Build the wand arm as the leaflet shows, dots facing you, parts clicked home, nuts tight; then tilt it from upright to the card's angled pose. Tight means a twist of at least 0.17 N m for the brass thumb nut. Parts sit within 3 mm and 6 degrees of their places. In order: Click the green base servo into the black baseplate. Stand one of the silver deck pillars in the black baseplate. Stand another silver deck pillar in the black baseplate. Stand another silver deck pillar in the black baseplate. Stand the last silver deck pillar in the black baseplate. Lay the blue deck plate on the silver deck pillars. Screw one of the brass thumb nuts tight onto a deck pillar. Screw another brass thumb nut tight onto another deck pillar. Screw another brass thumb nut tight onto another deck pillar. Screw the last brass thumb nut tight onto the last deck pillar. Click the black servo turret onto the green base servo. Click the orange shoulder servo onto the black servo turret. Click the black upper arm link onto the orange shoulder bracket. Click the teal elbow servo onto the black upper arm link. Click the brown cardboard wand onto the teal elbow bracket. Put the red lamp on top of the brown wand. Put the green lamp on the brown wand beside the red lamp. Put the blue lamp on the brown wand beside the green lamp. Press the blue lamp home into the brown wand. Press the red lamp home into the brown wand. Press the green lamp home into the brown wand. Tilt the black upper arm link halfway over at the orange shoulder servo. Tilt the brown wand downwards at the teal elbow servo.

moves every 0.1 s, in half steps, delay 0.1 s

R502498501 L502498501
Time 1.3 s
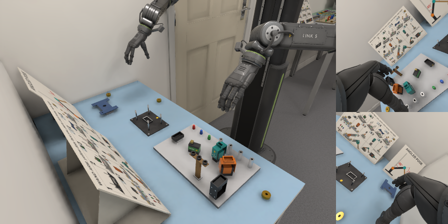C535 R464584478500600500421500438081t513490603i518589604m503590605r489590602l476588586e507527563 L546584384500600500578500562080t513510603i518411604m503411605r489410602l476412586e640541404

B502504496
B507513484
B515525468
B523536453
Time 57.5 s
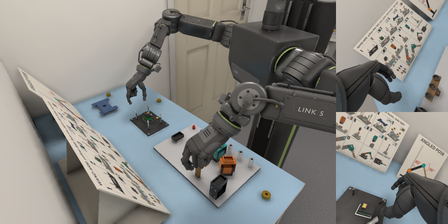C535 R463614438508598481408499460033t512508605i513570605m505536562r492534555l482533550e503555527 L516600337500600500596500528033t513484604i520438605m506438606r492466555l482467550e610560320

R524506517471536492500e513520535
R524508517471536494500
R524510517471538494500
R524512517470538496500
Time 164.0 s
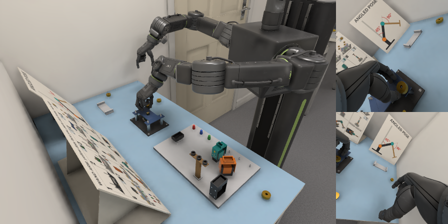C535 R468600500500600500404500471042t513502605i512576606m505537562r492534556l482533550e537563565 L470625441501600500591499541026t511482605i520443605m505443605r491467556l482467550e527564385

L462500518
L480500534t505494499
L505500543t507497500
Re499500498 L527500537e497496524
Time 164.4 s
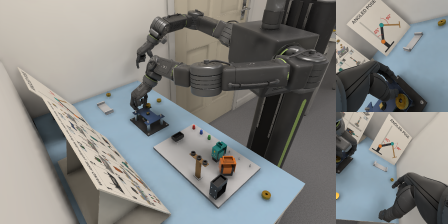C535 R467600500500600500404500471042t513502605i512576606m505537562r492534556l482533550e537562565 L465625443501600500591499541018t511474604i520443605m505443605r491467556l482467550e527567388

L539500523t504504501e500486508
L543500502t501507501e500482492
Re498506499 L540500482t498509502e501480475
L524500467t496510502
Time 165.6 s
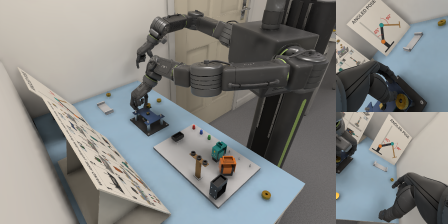C535 R467600500500600500404500471042t513502605i512576606m505537562r492534556l482533550e537562565 L465625443501600500591499541020t505475603i520443605m505443605r491467556l482467550e527567388

L541500524t509503502e500484506
L545500504t509509503e500480492
L543500489t506516504e502482480
L535500487t504523506e504484478
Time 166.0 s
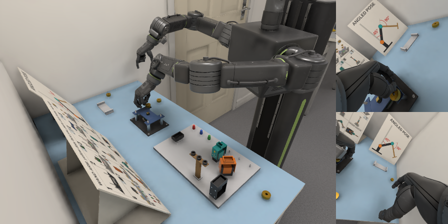C535 R467601500500600500404500471042t513502605i512576606m505537562r492534556l482533550e537563565 L469625446500600500591500541003t515459599i520443605m505443605r491467556l482467550e527566390

Lt500530507
Lt495535508
Lt492541508
Lt490546508
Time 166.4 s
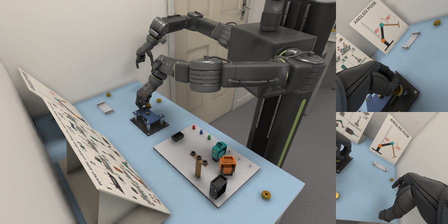C535 R467601500500600500404500471042t513502605i512576606m505537562r492534556l482533550e538564565 L470625444500600500591500541001t523457597i520443605m505443605r491467556l482467550e527564387

Lt488550506
L499498504t486552505
L468498503t484551504e495526524
L456502508t482549503e495538532
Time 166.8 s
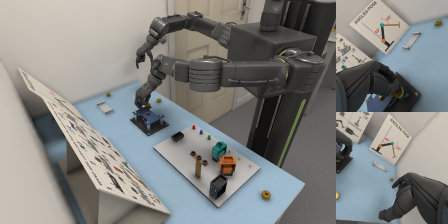C535 R467600500500600500404500471042t513502605i512576606m505537562r492534556l482533550e538564565 L469625444500600500591500541007t521463600i520443605m505443605r491467556l482467550e527563388

L470504519t484544500
L497508526t488535498
L520506531t493528498
L538504527t499526498
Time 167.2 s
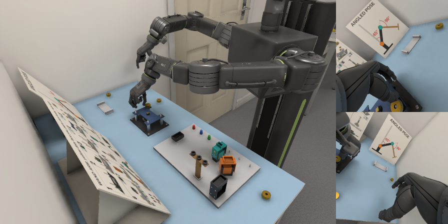C535 R467600500500600500404500471042t513502605i512576606m505537562r492534556l482533550e538563565 L463625446500600500591500541024t505479604i520443605m505443605r491467556l482467550e527567392

L548504522t503526499e501486502
L553504513t504529500e502478494
L553502502t504530502e501478490
L548500491t503533503e501484482
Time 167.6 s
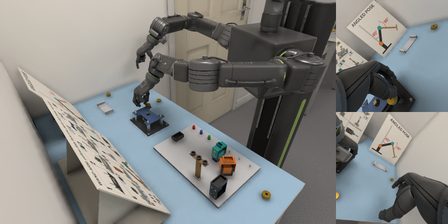C535 R467600500500600500404500471042t513502605i512576606m505537562r492534556l482533550e538564565 L467625448500600500591501541012t511467600i520443605m505443605r491467556l482467550e527566393

L540498482t501536504e503486476
L532496482e502494480
Lt493539505e502496486
Lt496500500
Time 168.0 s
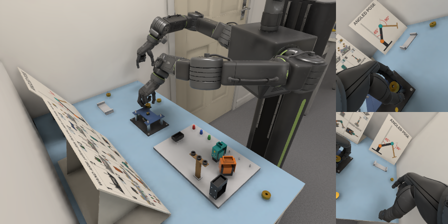C535 R468600500500600500404500471042t513502605i512576606m505537562r492534556l482533550e538564565 L473625446500600500591500541039t515494605i520443605m505442605r491467556l482467550e527563389

Lt498484500
Lt499481500
hold
L504498499t500494500
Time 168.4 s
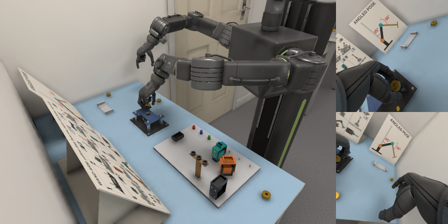C535 R467600500500600500404500471042t513502605i512576606m505537562r492534556l482533550e537563565 L473625445500600500591499541028t512483605i520443606m505443605r491467556l482467550e527563388

Li500504500m500503500
Lt500495500i500506500m500505500
Lt500494500m500505500
Lt500498499i499502499m500501499
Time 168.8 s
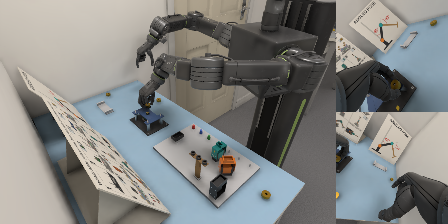C535 R467600500500600500404500471042t513502605i512576606m505537562r492534556l482533550e537563565 L473625445500600500591500541020t512478605i520445606m505446606r491467556l482467550e527563388

Lt502483494i498509497m500507496r500500499l500500499
Lt504469486i497516494m499514493r500500497l500500498
L502498499500502500500t505463481i497520492m499517492
L504498499500516500500t505461478i497522490m499519490l501500498
L504498501500532500500r500500498l501499498e504508472
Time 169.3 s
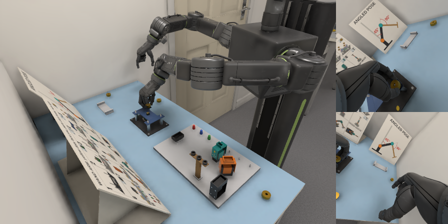C535 R467600500500600500404500471042t513502605i512576606m505537562r492534556l482533550e537563565 L473625446500600500592500540015t513475604i519446605m504448604r491467553l482467548e527563388

L508498502500544500500t504464480i498521491m500517491r500500498e504518462
L509498505502550501500t502467483i500519492m499515492r500500498l500500498e506520456
L507498504502554501500t499470486i500518493m500513493r500500498l500500498
L507498504502554501500t499474488i499517494m501512494r500500498
